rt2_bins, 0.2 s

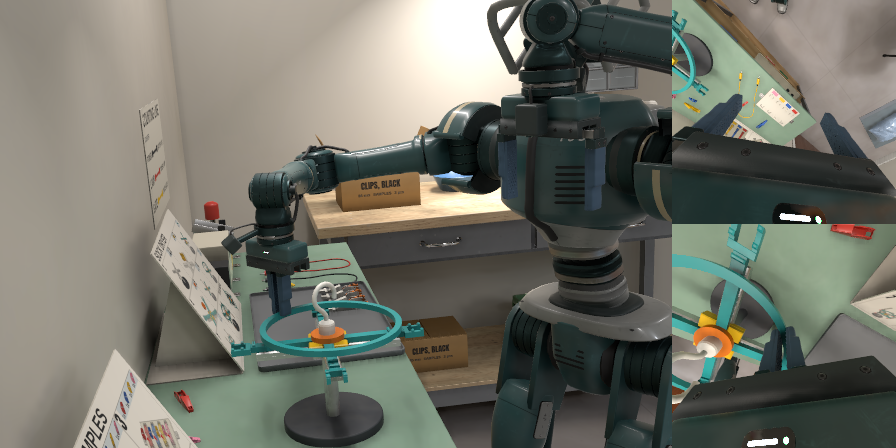R 499 -274 1025, 0 0 -100, 15 -99 0, 8. L 433 238 1272, 0 0 -100, 0 100 0, 110. Base. Camera 1218 805 1476, -60 -76 -23, -77 63 -7

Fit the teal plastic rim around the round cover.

0 133 129 121 130 128 128 255 128 128 128 128 128 128 0 128 128 128
